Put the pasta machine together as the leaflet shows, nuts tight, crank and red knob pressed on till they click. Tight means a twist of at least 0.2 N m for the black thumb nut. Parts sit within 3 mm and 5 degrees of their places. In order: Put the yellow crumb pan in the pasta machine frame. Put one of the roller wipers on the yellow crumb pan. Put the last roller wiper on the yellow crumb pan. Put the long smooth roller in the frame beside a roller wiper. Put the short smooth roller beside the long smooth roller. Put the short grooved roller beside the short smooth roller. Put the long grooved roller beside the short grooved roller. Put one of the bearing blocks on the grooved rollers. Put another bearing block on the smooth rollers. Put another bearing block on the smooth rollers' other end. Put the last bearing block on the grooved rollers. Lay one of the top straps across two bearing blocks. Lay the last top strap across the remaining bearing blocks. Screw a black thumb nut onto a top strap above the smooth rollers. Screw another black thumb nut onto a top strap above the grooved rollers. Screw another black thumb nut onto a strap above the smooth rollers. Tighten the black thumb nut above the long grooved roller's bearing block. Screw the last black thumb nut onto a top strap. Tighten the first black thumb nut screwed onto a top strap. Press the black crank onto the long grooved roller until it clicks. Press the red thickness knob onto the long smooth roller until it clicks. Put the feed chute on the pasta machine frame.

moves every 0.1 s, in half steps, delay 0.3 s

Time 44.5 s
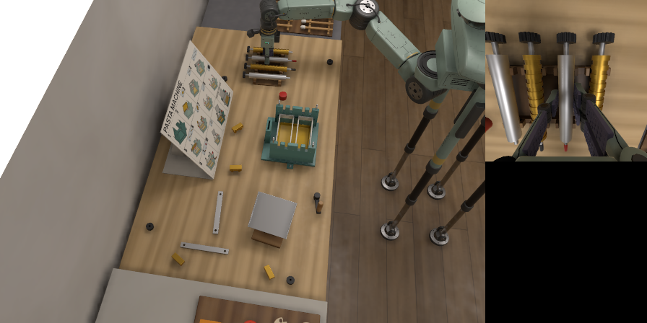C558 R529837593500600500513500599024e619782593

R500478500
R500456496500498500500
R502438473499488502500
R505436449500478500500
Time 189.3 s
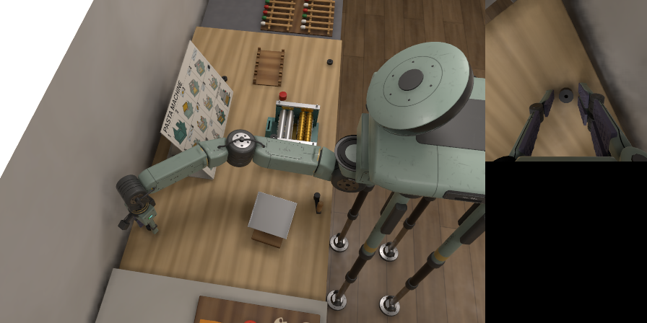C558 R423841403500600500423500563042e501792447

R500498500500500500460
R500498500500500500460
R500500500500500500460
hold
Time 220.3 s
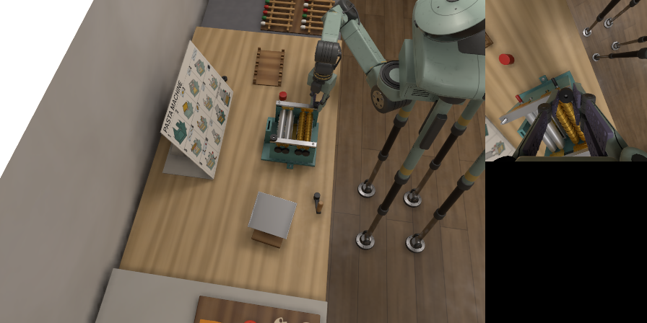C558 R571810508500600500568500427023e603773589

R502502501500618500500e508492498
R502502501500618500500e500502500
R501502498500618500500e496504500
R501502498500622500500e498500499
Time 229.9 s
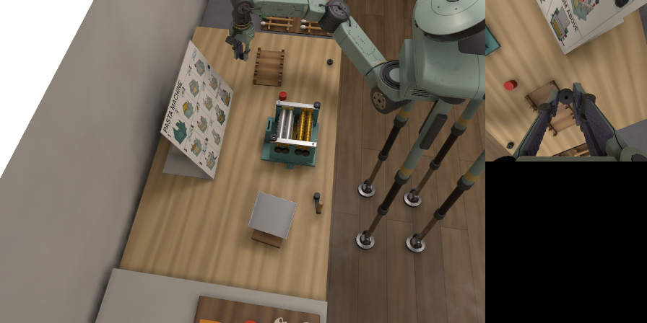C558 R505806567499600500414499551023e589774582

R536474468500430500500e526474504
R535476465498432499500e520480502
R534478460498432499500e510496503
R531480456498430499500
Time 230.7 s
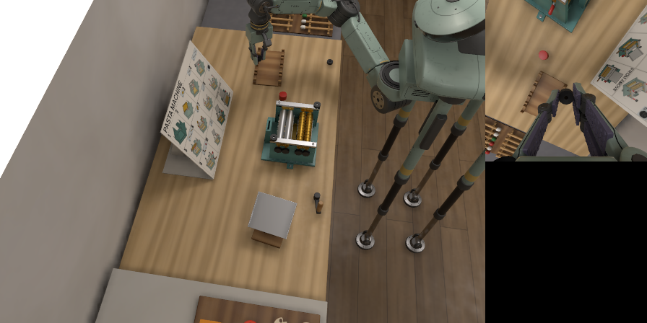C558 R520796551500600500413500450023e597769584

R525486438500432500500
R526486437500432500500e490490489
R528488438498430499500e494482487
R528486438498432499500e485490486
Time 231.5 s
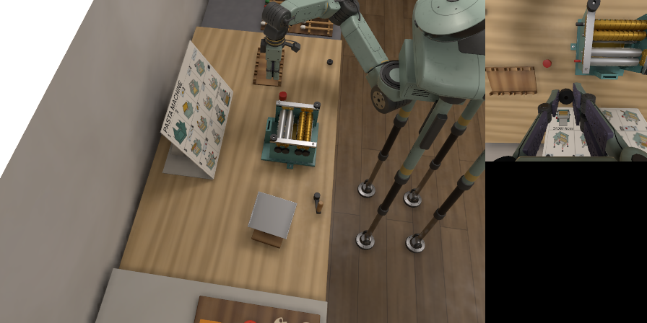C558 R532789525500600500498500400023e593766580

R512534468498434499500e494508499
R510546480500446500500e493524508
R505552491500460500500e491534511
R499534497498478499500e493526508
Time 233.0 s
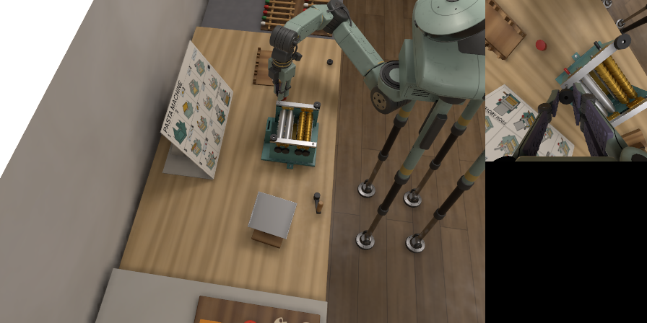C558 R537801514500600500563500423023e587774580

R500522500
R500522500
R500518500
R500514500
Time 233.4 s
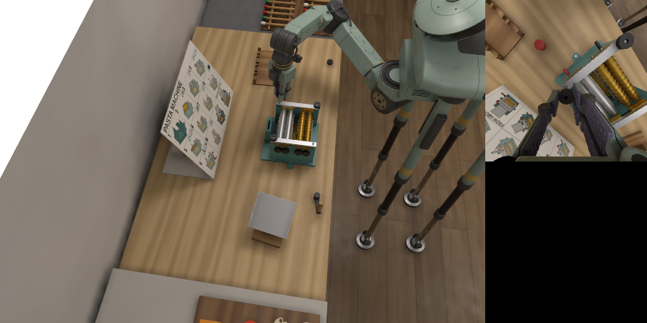C558 R537804514500600500563500423023e587776581

R500512500
hold
R500504500
hold
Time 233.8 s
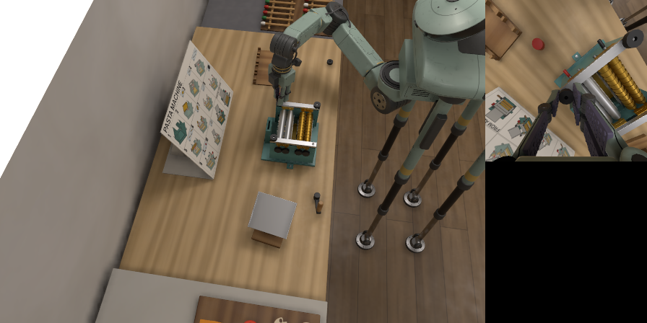C558 R537808514500600500563500423023e587778582

hold
R500502500
R500506500
R500508500
R500508500500508500500
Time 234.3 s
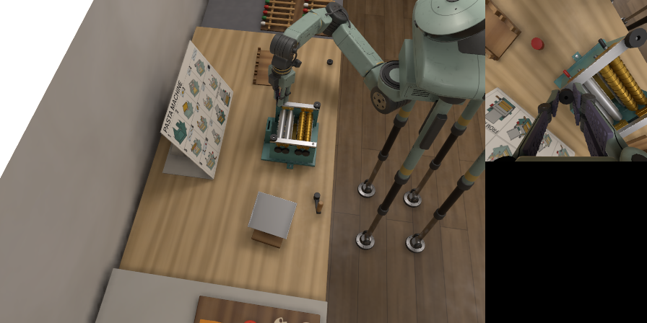C558 R537808514500600500563500423023e587778582

R500504500500550500500
R501502498500594500500
R501502498500616500500e530446497
R500502500500620500500
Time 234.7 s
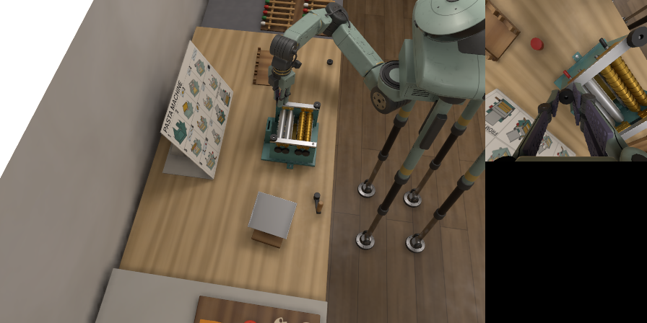C558 R537810514500600500558500419023e588777582

R500502500500620500500
R500502500500620500500e516472493
R500502500500620500500e503496499
R500502500500618500500e500500500
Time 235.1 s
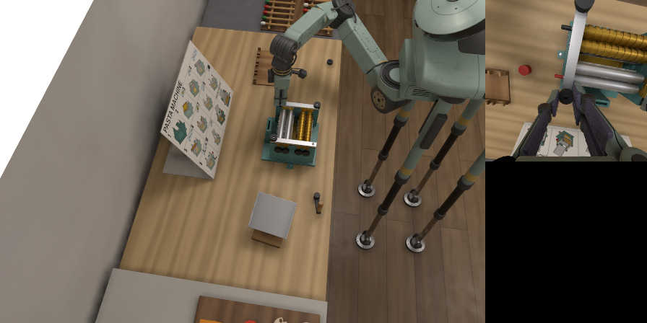C558 R537810514500600500478500403023e594766581

R500502500500618500500e501498498
R500502500500620500500e497506501
R500502500500620500500e497506501
R500502500500622500500e500498500
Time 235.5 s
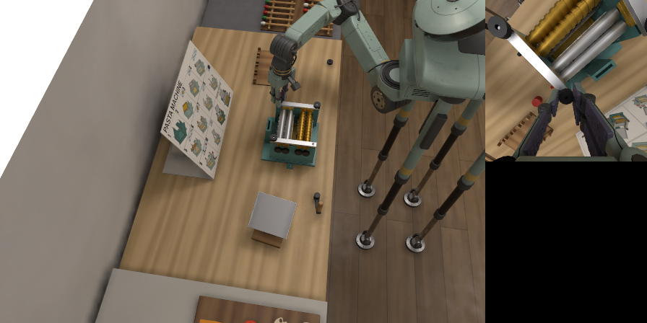C558 R537810513500600500410500456023e595765581

R500502500500618500500e499502502
R500502500500620500500e496506502
R502502501500622500500e500500500
R502502501500620500500e500500500
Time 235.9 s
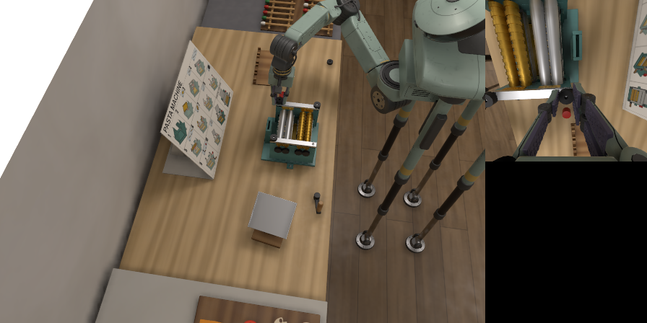C558 R537810513500600500410500543023e595765581

R502502501500620500500e497506501
R502502501500620500500e498504499
R502502501500620500500e500500500
R503502499500620500500e500498500
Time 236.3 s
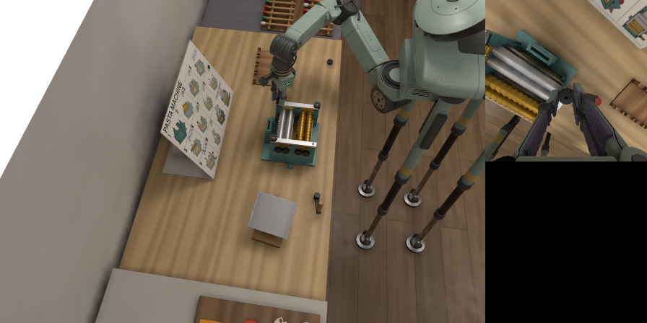C558 R537810513500600500477500597023e594766581

R503502499500620500500e503494499
R503502499500620500500e501498498
R503502499500620500500e497506501
R501502498500618500500e504492498
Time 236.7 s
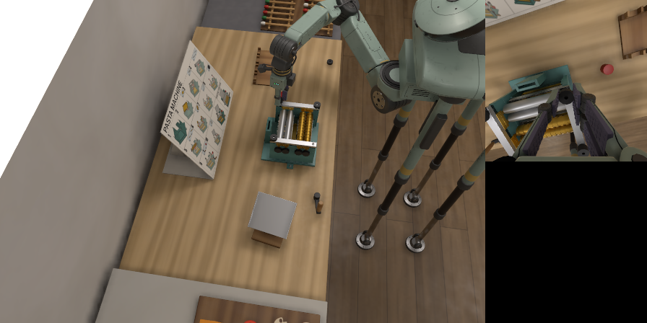C558 R537810514500600500562500579023e595765581

R501502498500620500500e510480495
R501502498500614500510e509484496
R501502498500572500508
hold
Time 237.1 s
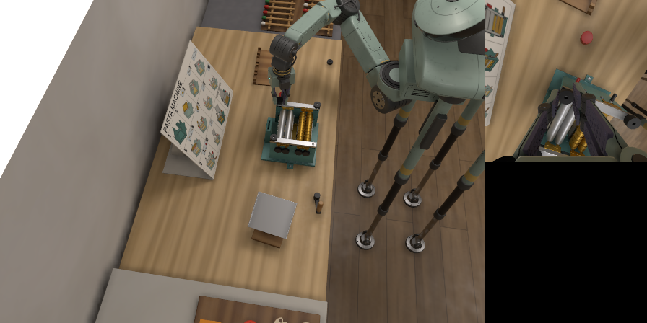C558 R537810514500600500600500502023e596763580

R500500500
R499500502500492500500
R499498502500450500500
R498496499500406500500e473546510
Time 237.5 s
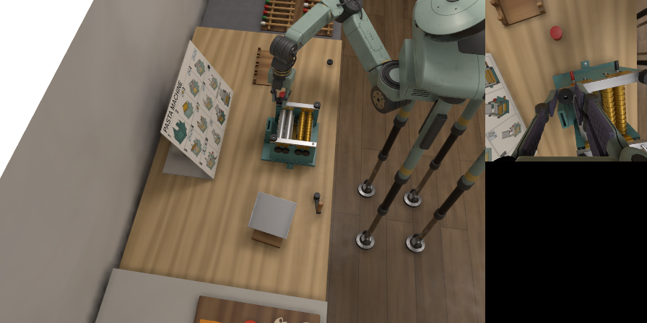C558 R537810513500600500592500460031e597762580

R498496499500384500500
R500498500500380500500
R501500498500378500500e484530504
R501502498500380500500e491514499
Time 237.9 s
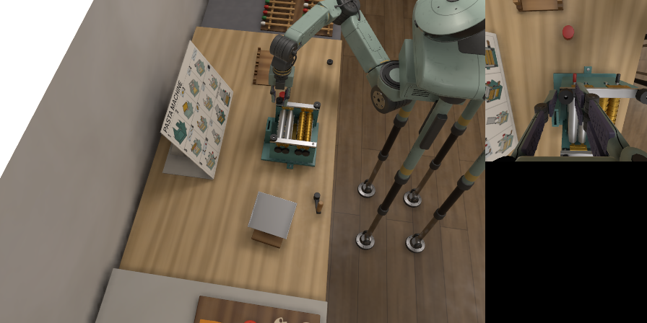C558 R537810513500600500600500505031e592770582

R500500500500380500500e496506500
R500500500500380500500e503494499
R500500500500380500500e500498500
R502500501500382500500e498502499
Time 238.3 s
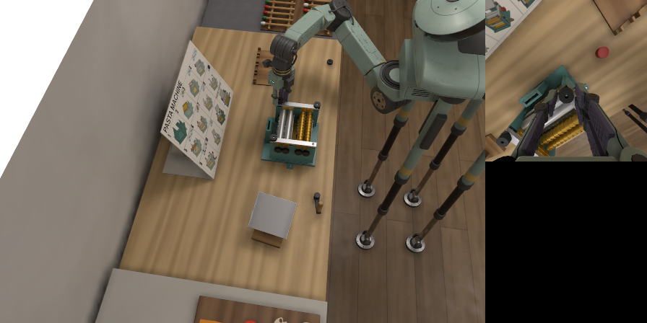C558 R537810513500600500558500581031e590774582

R500500500500378500500e503494499
R500500500500380500500e498502499
R502500501500378500500e500502500
R502502501500378500500e504496500
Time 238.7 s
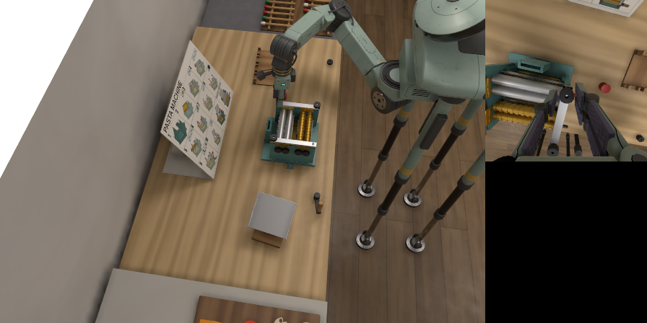C558 R537810513500600500474500596031e590773582

R500500500500378500500e500500500
R500500500500380500500e500500500
R499500502500380500500e502498501
R502500501500380500500e499502502
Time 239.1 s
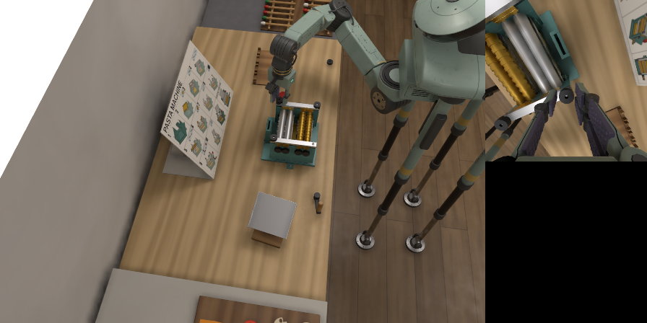C558 R537810513500600500408500540031e590774582

R500500500500380500500e500500500
R498500499500380500500e500500500
R499500502500382500500e500500500
R499500502500382500500e500500500
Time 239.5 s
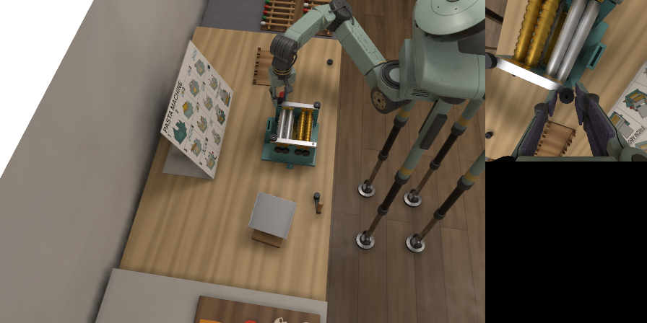C558 R537810514500600500412500453031e590774582

R500500500500378500500e500502500
R500500500500378500500e501496498
R500500500500380500500
R500500500500388500469e479532499
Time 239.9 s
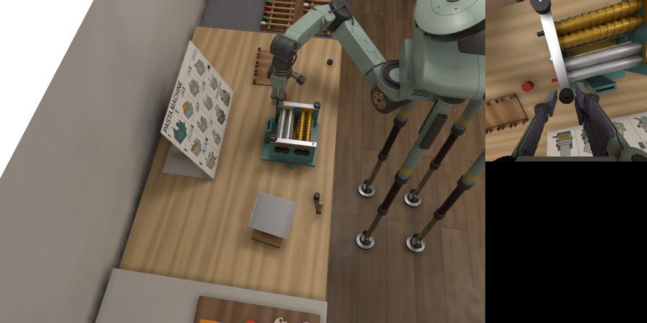C558 R537810514500600500481500402031e590774582

R498502499500432500500
R498500499500474500500
hold
hold
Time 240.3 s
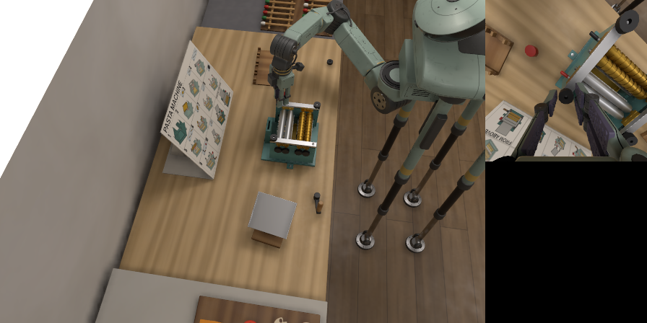C558 R537810514500600500560500420029e587778582

hold
hold
hold
R500498500500550500500
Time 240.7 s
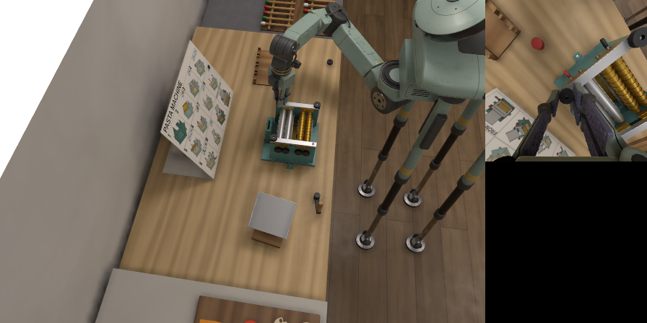C558 R537810514500600500563500423024e587779582

R500498500500600500500
R500498500500620500500
R501498498500618500500e532442493
R501498498500618500500
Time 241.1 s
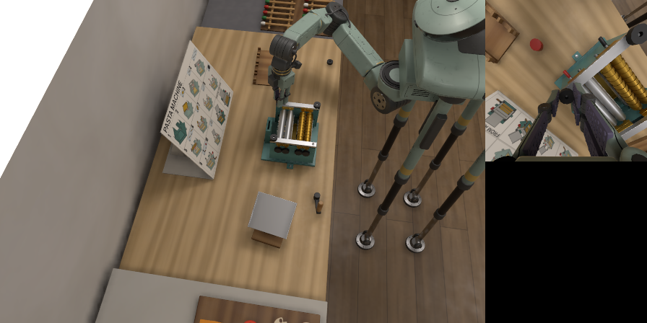C558 R537810514500600500542500409023e590775582

R500498500500620500500e517470494
R500498500500620500500e501498498
R500498500500618500500e498502499
R500498500500622500500e501496498
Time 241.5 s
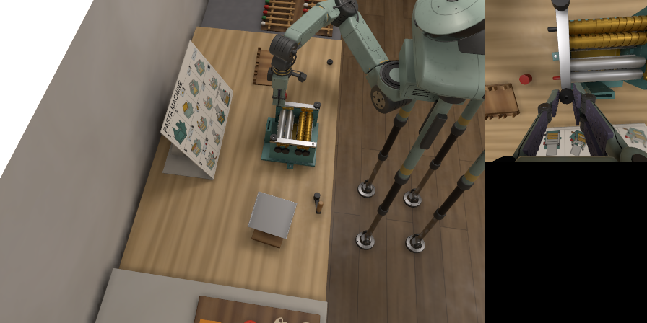C558 R537810514500600500456500410023e595765581

R500498500500622500500e497502501
R500498500500622500500e496504500
R500498500500618500500e499496497
R500498500500620500500e498500499
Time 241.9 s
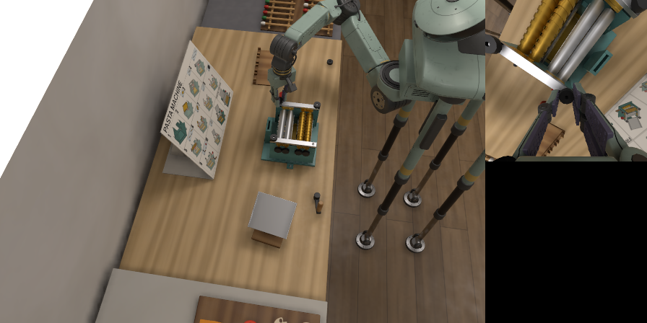C558 R537810514500600500402500478023e595765581

R500498500500620500500e496504500
R500498500500622500500e499498497
R500498500500620500500e499498497
R500498500500622500500e497504501
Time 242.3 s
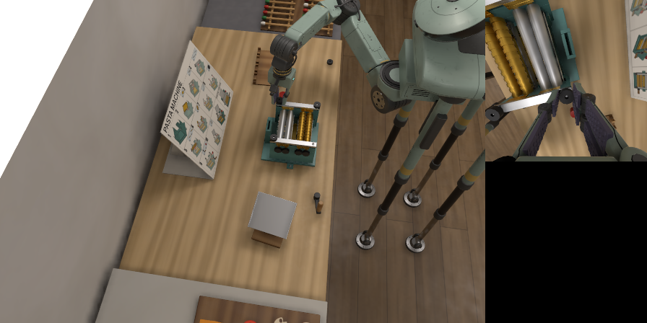C558 R537810513500600500421500562023e595766581

R500498500500620500500e498500499
R500498500500618500500e501496498
R500498500500622500500e499504502
R500498500500620500500e499504502
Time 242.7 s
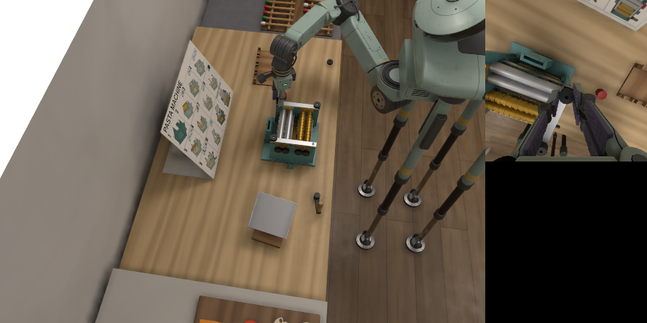C558 R537810513500600500498500600023e594766581

R500498500500620500500e504496500
R502498501499622502500e504496500
R502498501499618502500e510486499
R502498501500620500500e508488498
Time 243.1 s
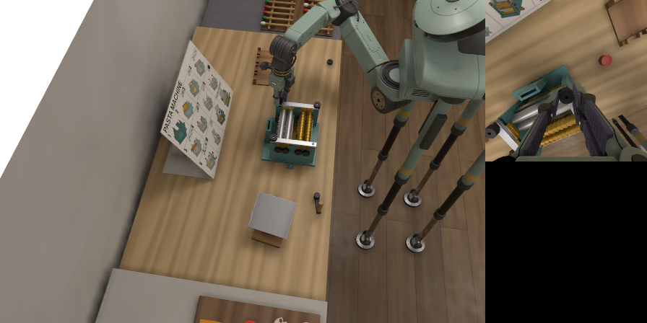C558 R537810513500600500578500563023e594765581

R502498501500614500510e511486497
R500498500500570500508
R500498500500526500500
hold
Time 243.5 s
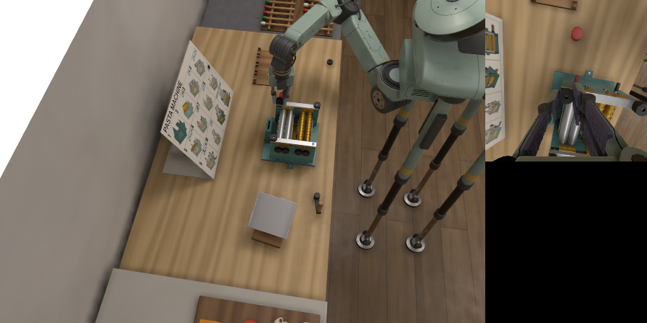C558 R537810514500600500598500480023e596763580

R500502500500492500500
R501502498500450500500
R501500498500404500500
R500500500500382500500e467560513
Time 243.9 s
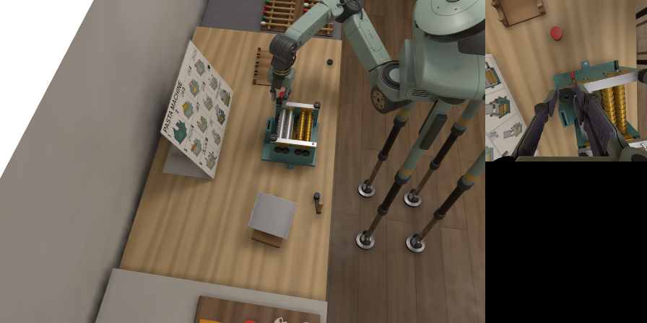C558 R537810514500600500592500460031e597762580

R500500500500380500500
R500502500500378500500e481536505
R500500500500380500500e496508500
R500498500500380500500e500500500
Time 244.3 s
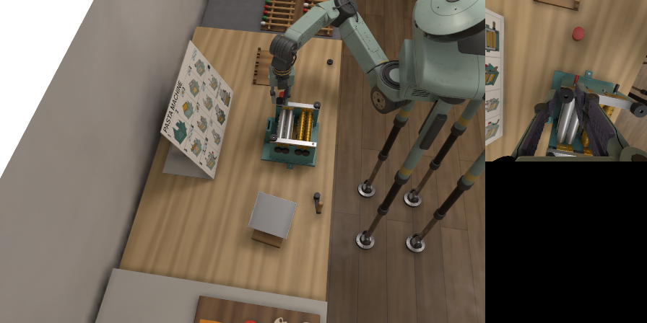C558 R537810514500600500596500527031e590773582

R500500500500378500500e499496497
R500500500500380500500e500500500
R501500498500380500500e502498501
R501500498500378500500e500500500
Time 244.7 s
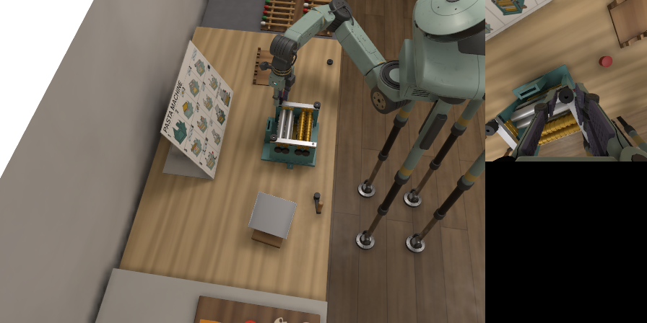C558 R537810513500600500539500592031e590774582

R502500501500380500500e500502500
R502500501500382500500e504496500
R500500500500380500500e500500500
R500500500500380500500e497504501
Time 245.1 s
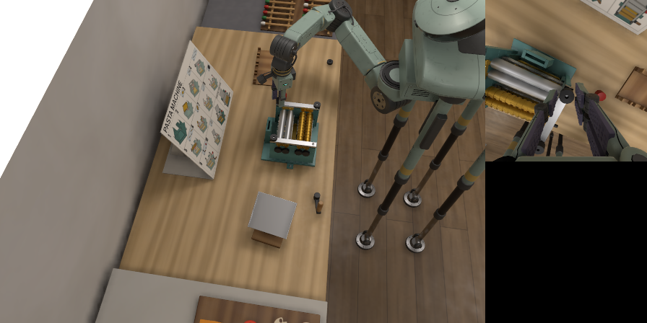C558 R537810513500600500452500588031e590774582

R499500502500382500500e502498501
R499500502500382500500e500500500
R500500500500380500500e500500500
R500500500500378500500e503494499
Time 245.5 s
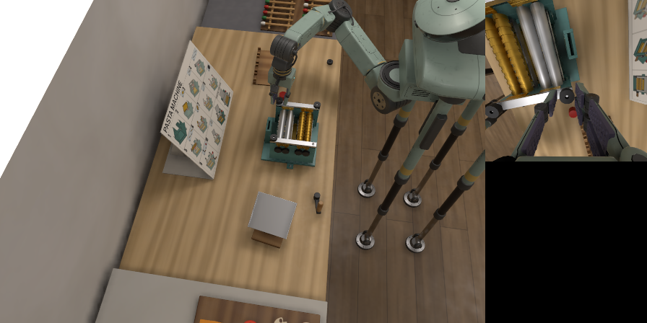C558 R537810513500600500402500518031e590774582

R500500500500380500500e500500500
R500500500500378500500e500502500
R499500502500382500500e503496499
R499500502500380500500e498500499
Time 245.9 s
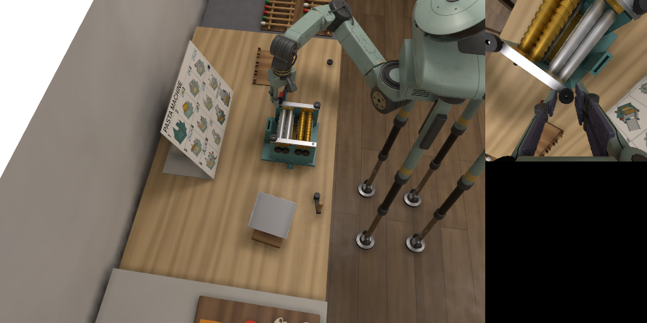C558 R537810514500600500425500434031e590774582

R500500500500378500500e498500499
R500500500500380500500e491512499
R500500500500390500469
R498500499500430500500
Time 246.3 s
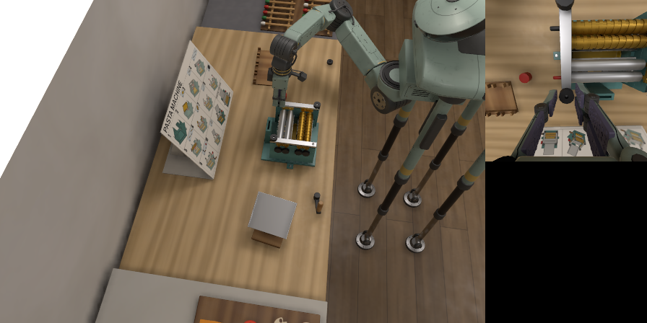C558 R537810514500600500504500400031e590774582

hold
hold
hold
R500500500500500500500
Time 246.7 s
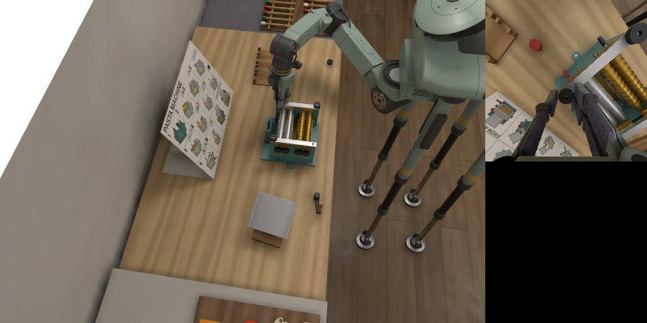C558 R537810514500600500563500423024e587779582

hold
hold
R500500500500550500500
R500500500500600500500e527452498
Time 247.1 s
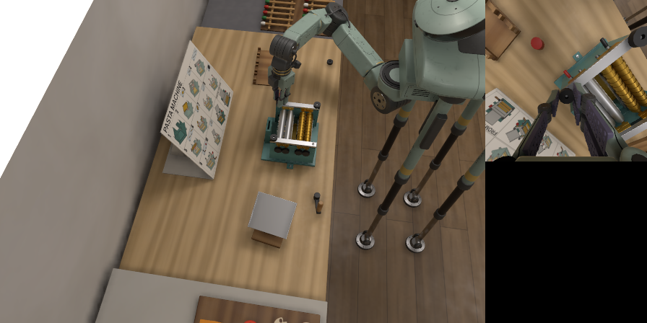C558 R537810514500600500564500423023e587779582

R500500500500618500500
R500500500500620500500
R500500500500620500500e523456493
R500500500500620500500e513474494
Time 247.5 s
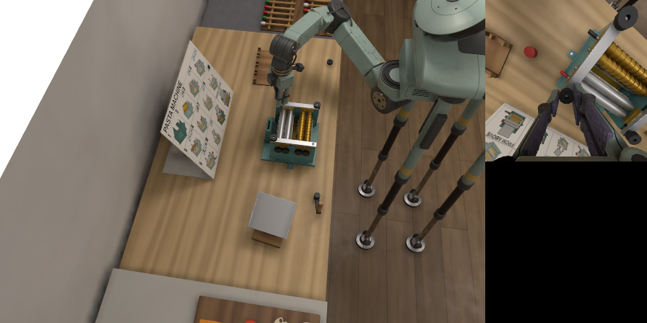C558 R537810514500600500522500402023e592771582

R500500500500620500500e501496498
R500500500500618500500e496506500
R500500500500618500500e500500500
R500500500500620500500e500500500
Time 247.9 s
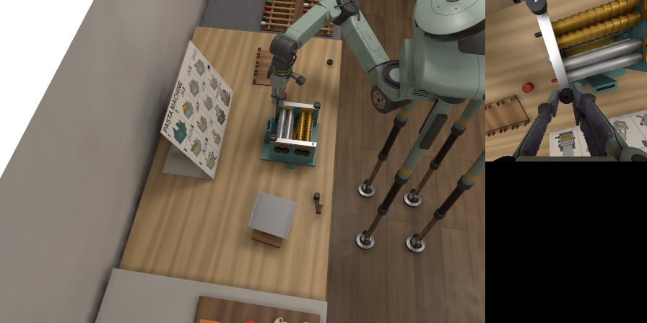C558 R537810514500600500437500422023e595766581

R500500500500620500500e499496497
R498500499500620500500e502492497
R500500500500620500500e499498497
R500500500500620500500e496504500
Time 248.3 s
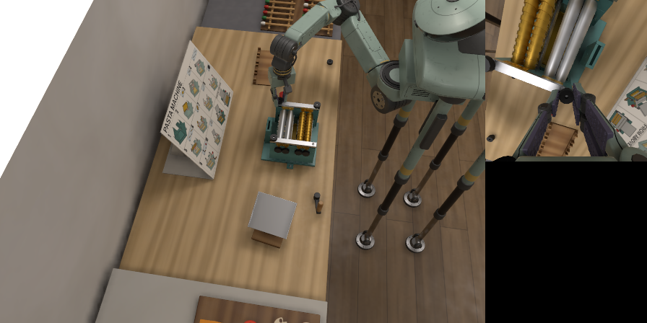C558 R537810514500600500400500499023e595765581

R500500500500620500500e498498499
R500500500500620500500e499498497
R500500500500622500500e497504501
R500500500500622500500e498502499
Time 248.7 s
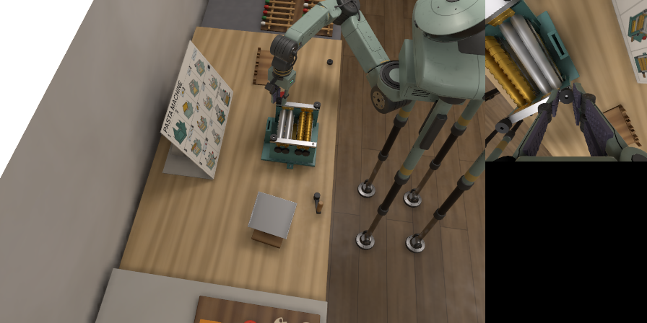C558 R537810513500600500437500577023e595765581

R500500500500620500500e501496498
R500500500500620500500e499504502
R499500502500620500500e499504502
R500500500500620500500e502498501
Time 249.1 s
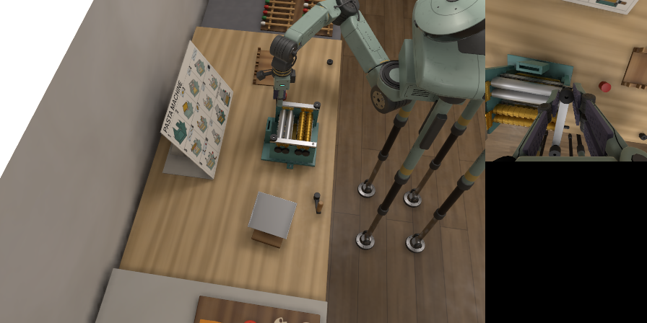C558 R537810513500600500521500598023e595765581

R500500500500622500500e501502503
R500500500499620502500e510486499
R502500501499620502500e511486497
R502500501500612500510e511484497
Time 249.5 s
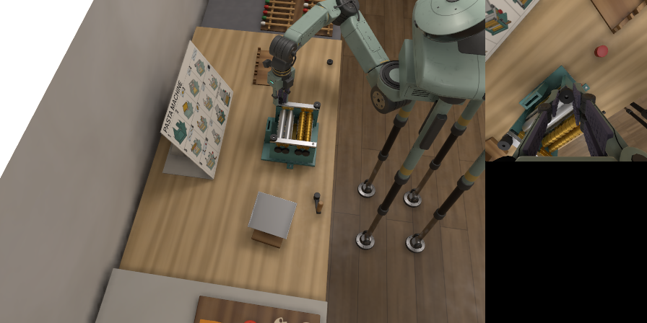C558 R537810513500600500589500545023e594765581

R500500500500570500508
hold
hold
R500500500500492500500
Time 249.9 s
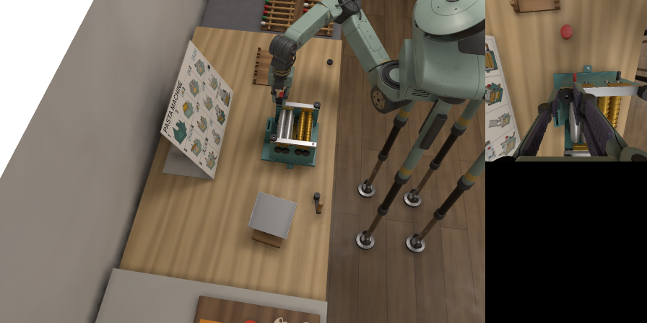C558 R537810514501600500593499464027e596762580

R500500500500450500500
R500500500500406500500e474548512
R500500500500386500500
R500500500500380500500
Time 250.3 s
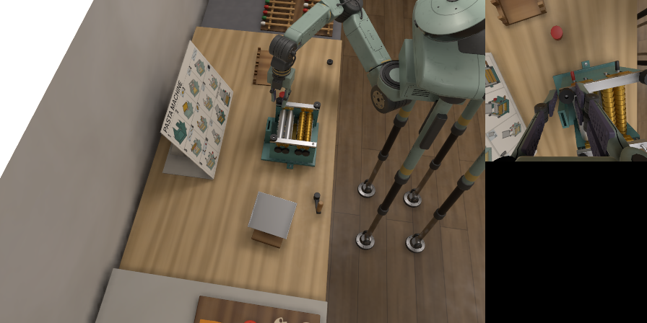C558 R537810514500600500594500467031e596763580

R501500498500382500500e482532503
R501500498500380500500e493514500
R500500500500382500500e500502500
R500500500500378500500e501496498
